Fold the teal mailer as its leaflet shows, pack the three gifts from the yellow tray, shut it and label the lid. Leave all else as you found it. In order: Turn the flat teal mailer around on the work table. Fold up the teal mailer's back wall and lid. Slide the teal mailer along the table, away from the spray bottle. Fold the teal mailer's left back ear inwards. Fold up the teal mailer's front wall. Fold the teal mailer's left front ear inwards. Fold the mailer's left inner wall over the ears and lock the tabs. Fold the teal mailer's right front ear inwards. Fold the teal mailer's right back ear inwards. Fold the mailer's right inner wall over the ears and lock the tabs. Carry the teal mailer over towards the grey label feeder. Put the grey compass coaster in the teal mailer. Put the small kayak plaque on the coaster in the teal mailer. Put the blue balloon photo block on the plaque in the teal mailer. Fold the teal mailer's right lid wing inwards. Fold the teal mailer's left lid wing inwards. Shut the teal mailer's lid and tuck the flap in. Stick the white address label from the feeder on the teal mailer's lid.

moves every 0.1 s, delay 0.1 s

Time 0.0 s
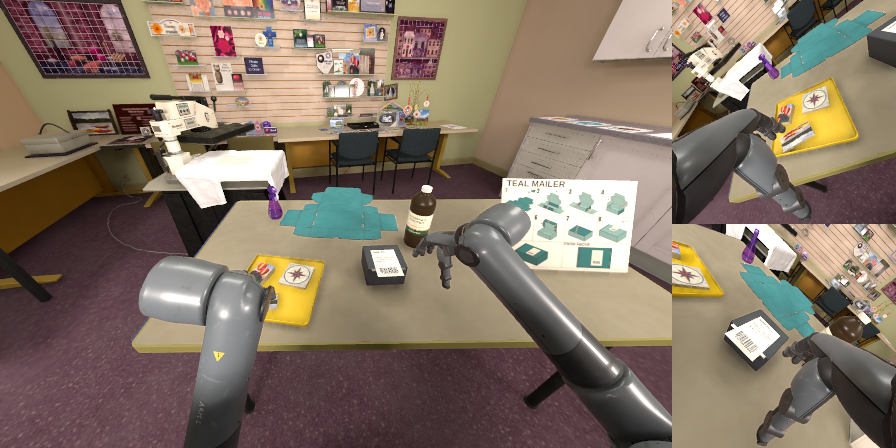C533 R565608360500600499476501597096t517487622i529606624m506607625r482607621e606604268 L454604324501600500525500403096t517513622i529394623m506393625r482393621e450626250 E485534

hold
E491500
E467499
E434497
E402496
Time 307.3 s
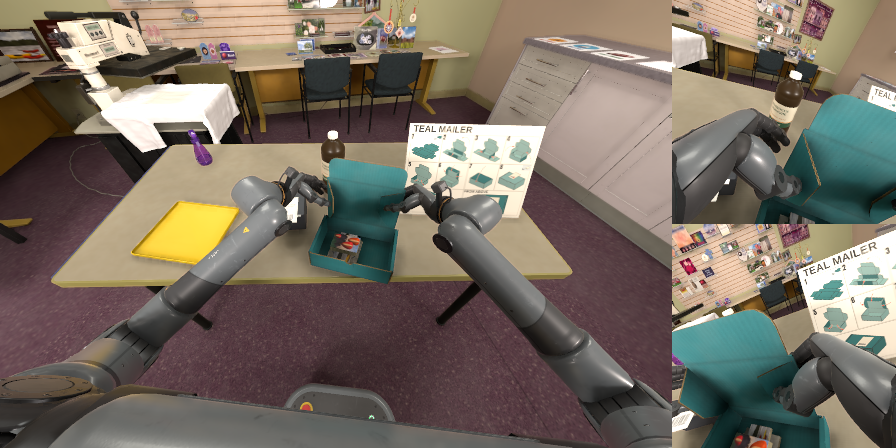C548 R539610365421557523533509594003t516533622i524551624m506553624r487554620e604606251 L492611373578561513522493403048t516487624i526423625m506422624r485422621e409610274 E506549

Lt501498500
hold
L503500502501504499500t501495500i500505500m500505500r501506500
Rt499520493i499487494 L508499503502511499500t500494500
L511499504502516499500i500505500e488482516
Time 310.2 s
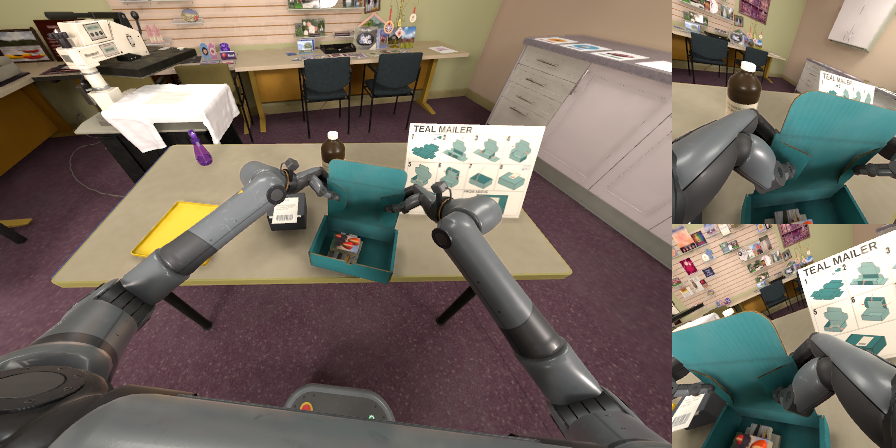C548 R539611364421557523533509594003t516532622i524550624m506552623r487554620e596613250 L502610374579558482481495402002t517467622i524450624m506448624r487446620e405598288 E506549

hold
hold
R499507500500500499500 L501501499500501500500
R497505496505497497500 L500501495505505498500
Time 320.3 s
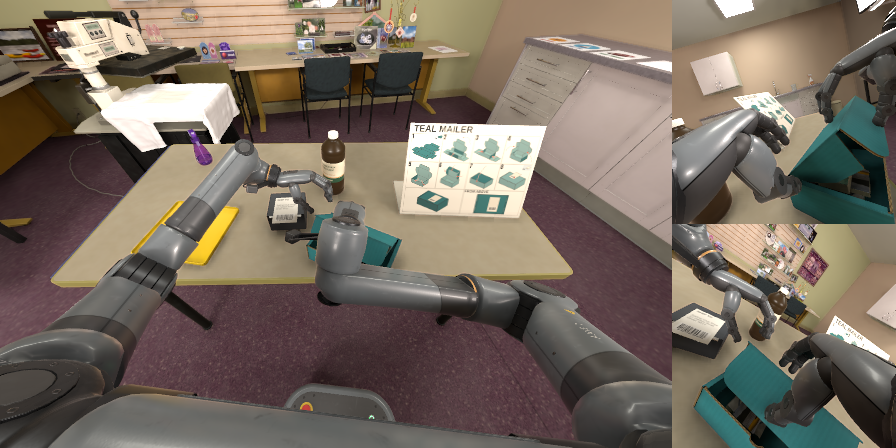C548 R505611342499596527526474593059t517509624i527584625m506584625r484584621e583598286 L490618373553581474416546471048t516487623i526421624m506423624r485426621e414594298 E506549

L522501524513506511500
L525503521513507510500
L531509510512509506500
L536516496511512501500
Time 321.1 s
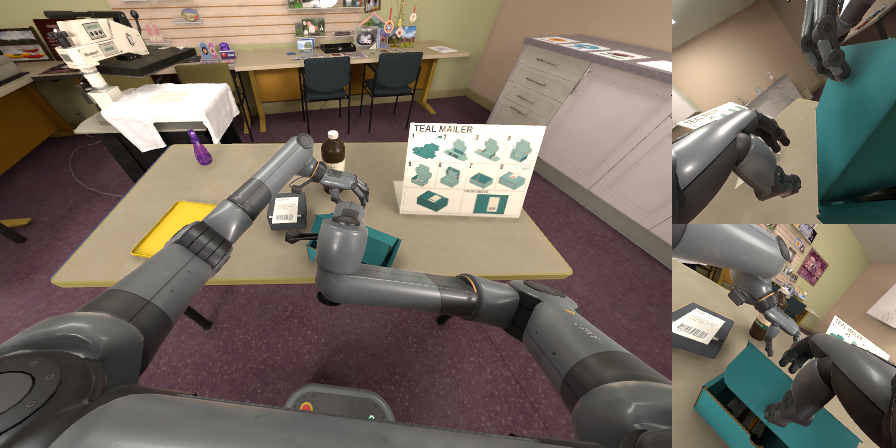C548 R505611342499596527526474593059t517509624i527584625m506584625r484584621e583598286 L516629378539591490410540515045t517484623i526423625m506422624r485422621e438587311 E506549

L516521492500510500500
L506507497
hold
hold
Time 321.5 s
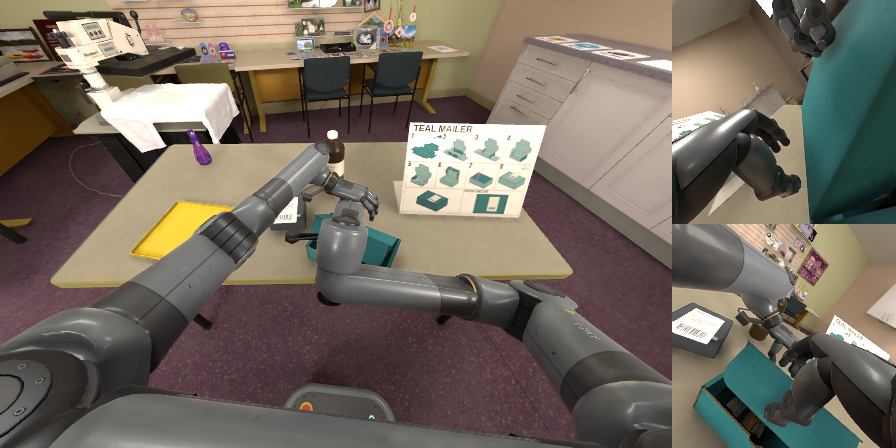C548 R505611342498596527526474593059t517509624i527584625m506584625r484584621e583598285 L522636375538591485412541526045t517484623i526423625m506422624r485422621e450584313 E506549

Rt499501500
hold
L500501500
hold
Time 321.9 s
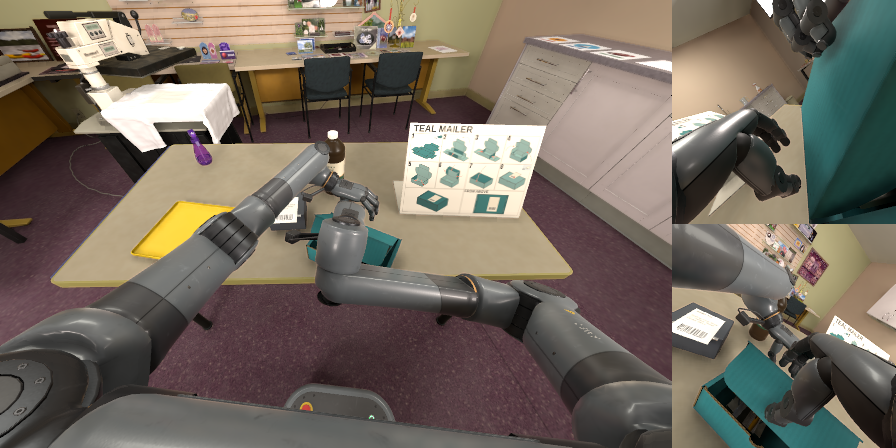C548 R505611342498596527526474593059t517509624i527584625m506584625r484584621e583598285 L522636375538591485412540525045t517484623i526423625m506422624r485422621e450584313 E506549

hold
L500500500
Rt499500500
hold
R502501500499502500500 L499501498
R505503500496505501500 L497503494500501500500
R507505500493508502500 L496504490500502500500
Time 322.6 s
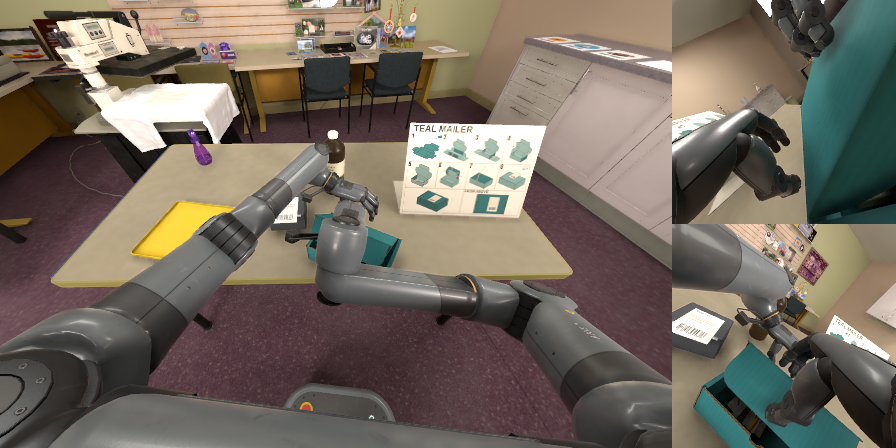C548 R505611342499596526527475593059t517509624i527584625m506584625r484584621e583598285 L522636375538591485412540525045t517484623i526423625m506422624r485422621e450585313 E506549

R509506500492509503500 L496504488
R508507502494507502500e499502498 L497503491500501500500e487507496
R506508505 L498502495
R506509508500501500500
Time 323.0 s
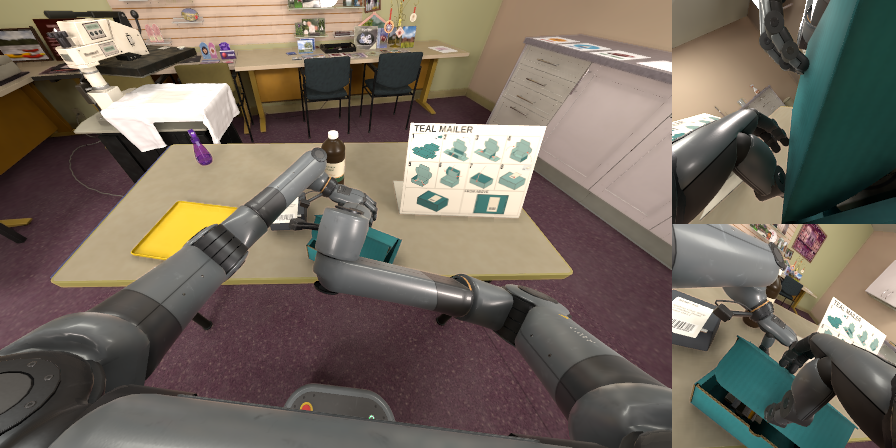C548 R508614342497599516539486591060t517508624i527584625m506584625r484584621e581600285 L520638370538591485413540527045t517484623i526423625m506422624r485422621e444589310 E506549

R505511507501500499500t500502500 Lt501501501
R504511506502500499500 L500500500
R503512505504500498500t499503500
R502513502506499497500t499504500
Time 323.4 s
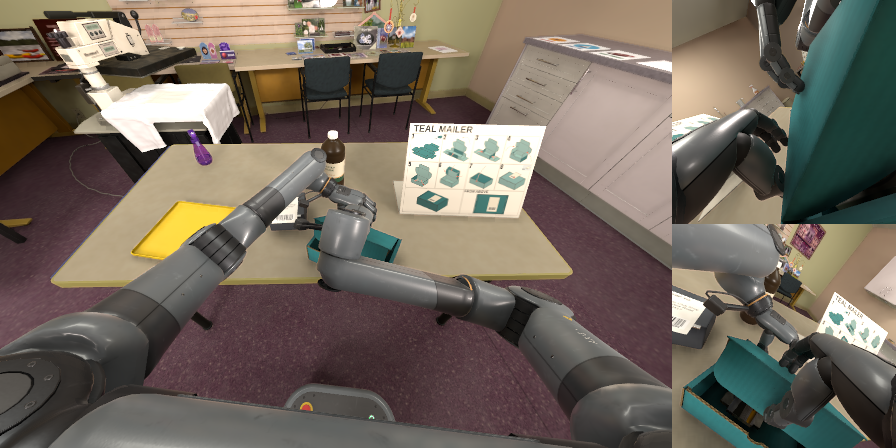C548 R510618345498599517540485590062t517506623i527584625m506584625r484584621e582600284 L520638370537591484413540528046t516484624i526423625m506422624r485422621e444589310 E506549

R500513499508500497500t499507500
R499514497509500497500t500509500
R498513496508500497500t500511500 Lt503499500
R498510497506500497500t500507500r500499500
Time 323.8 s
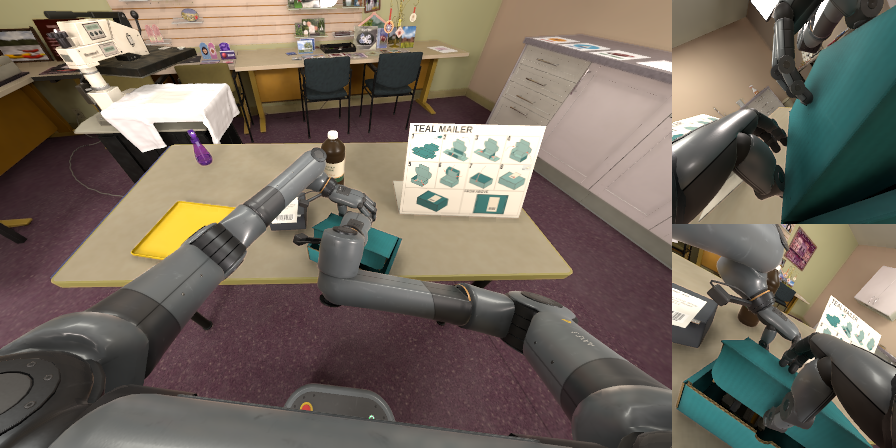C548 R510623344502596527539475589065t516503623i527584625m506585625r484584621e583601282 L520638370537591484413540528046t515485624i526423625m506422624r485422621e444588311 E506549

R499507499t501508501i500497500m500497500r501494500
Rt501508501i500495500m500495500 Lt503500500
Lt504500500
R500502500t501510500i500497500r500499500
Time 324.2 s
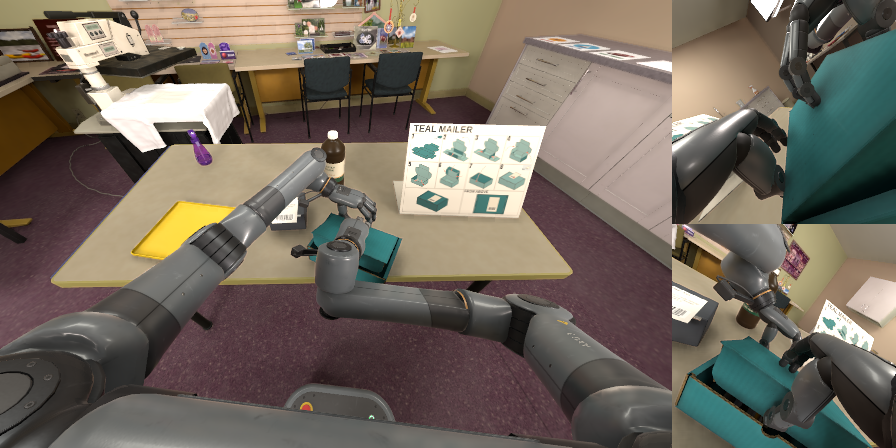C548 R509625343505595532538469587065t516504623i527583625m506585624r484582621e583602281 L520638370537591484413541528045t516484624i526423625m506422624r485422621e444588311 E506549

Rt501509500i500498500m500497500
R499500496496499502500t500504500i500499500m500499500
R498497491491498504500t500499500i500501500m500501500r500501500e502500498
R497497489487498506500t500498500e500501498
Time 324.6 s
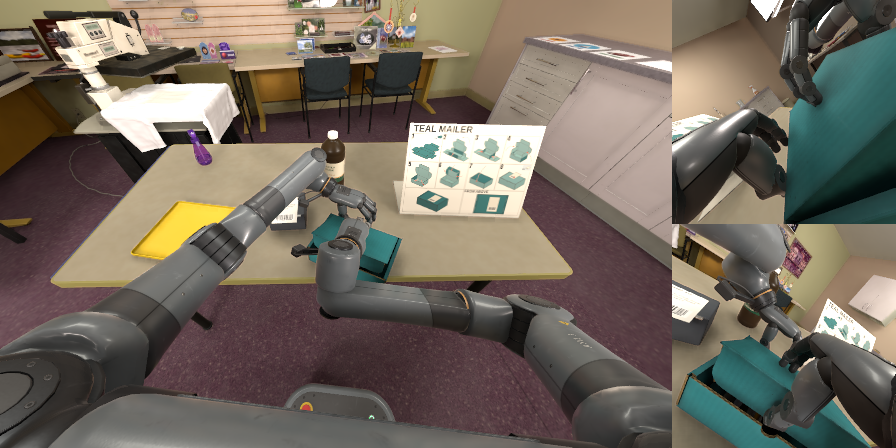C548 R509625342503596529538472588065t516504623i527584625m506587624r484583621e583602281 L520638370537591484413541528046t519484624i526423625m506422624r485422621e444588310 E506549

R497497489485499506500t500498500i500501500m500500499r500501500e498503498 Lt499500500
R498501493484499507500t500498500i500501500m500500499r500501500 Lt498500500
R499505499483499507500t500496500i500503500m500502500r500503500
R501508502483500507500t500491500i501513500m500509501r499510500 Lt498500500
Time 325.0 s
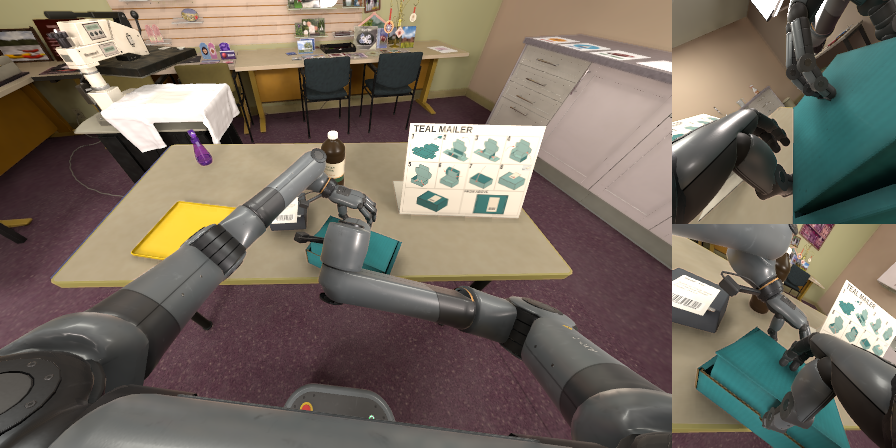C548 R508624338493600507538496592071t516501623i527586625m506590624r484585621e583603280 L520638370538591484413541527046t518484624i526423625m506422624r485422621e444589310 E506549

R501511503484500507500t501491500i501512500m500514501r499515500
R501509503489500505500t501495500i501510500m500514500
R501504502495500502500i500505499m500512499r499508500
Ri500502500m500513500r500503500
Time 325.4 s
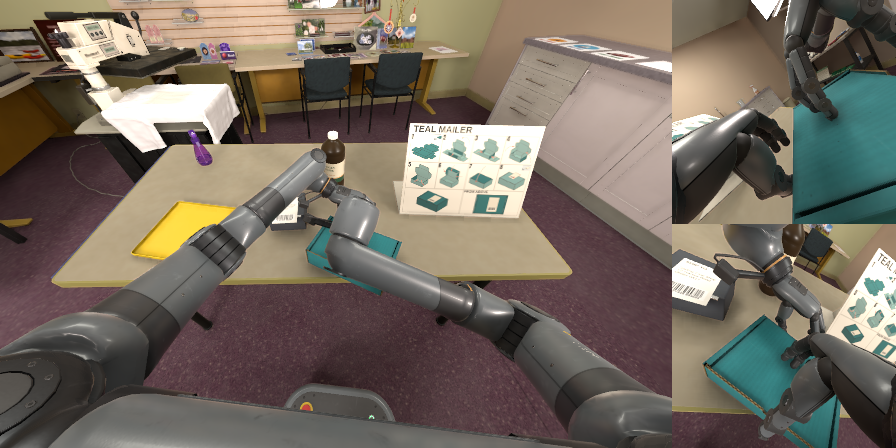C548 R508627339485598488537517591089t517492623i528599625m506596624r483599621e581605280 L520638370538591485413541527046t517484624i526423625m506422624r485422621e444589311 E506549

Ri500501500m500512500
Rm500513500
R501503501500500500500 L501497502
R503496500501499500500m500514500 L502482505
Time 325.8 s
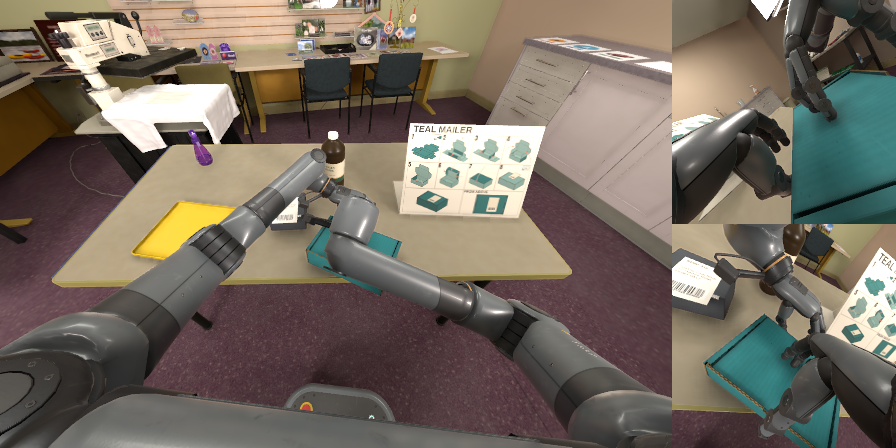C548 R508627339486598488537516591090t517493623i528600625m506598624r483601621e581605280 L520638370538591485413541527046t517484624i526423625m506422624r485422621e444589311 E506549

R506490497504497499500 L502467507500499500500
R509491491510494498500m500499500 L499463506499495500500
R511496486514492496500m500492500 L495467504499491501500
R513500484515492496500m500491500e530494484 L492477502498488502500
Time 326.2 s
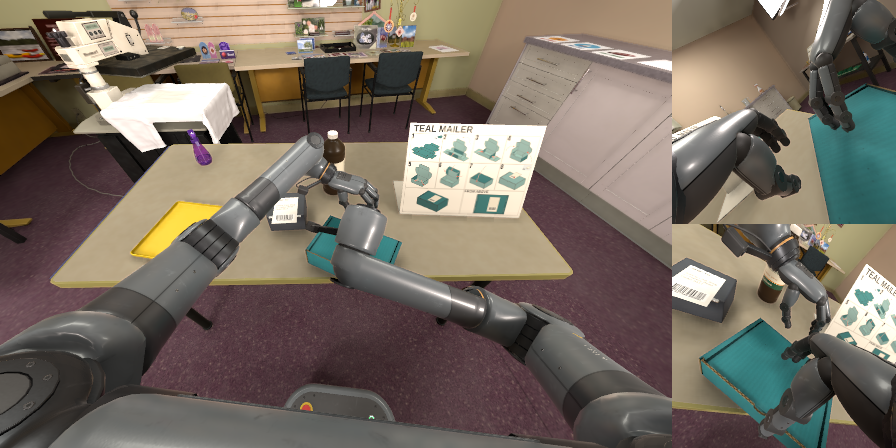C548 R511624336489599498532505595096t517493623i528600625m506609624r483601621e585604278 L520625372538591486411540522046t517484624i526423625m506422624r485422621e441587311 E506549

R513502485515492496500m500494500 L490486502498486501500
R513503486515492496500 L489492501498485501500
R513505486516492496500 L488494500498485501500
R515510486516493497500 L488495499498486501500
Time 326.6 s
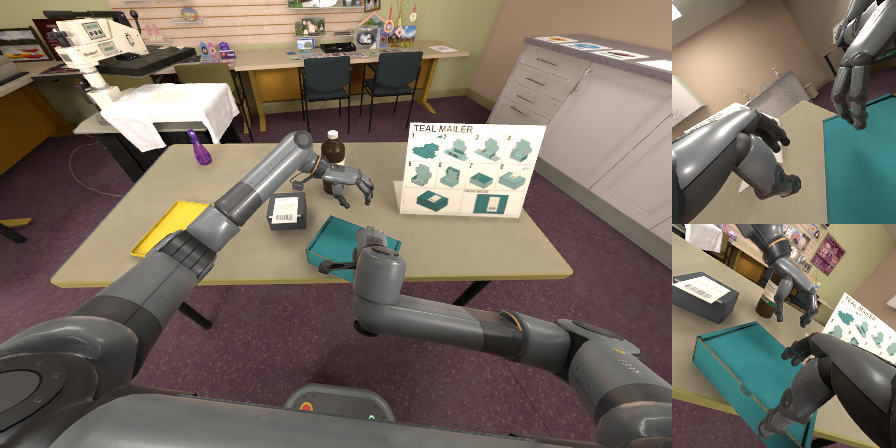C548 R517624330495598521519481596092t517493623i528600625m506601624r483601621e598601270 L516618373538592491408538502046t517484624i526423625m506422624r485422621e430590307 E506549

R516516489514494498500 L489496499498486502500e478503489
R516516495511495499500 L489498500497485502500e479502489
R514512502508496499500 L489499500497485501500e481503488
R512507508504496500500 L488498500498486501500
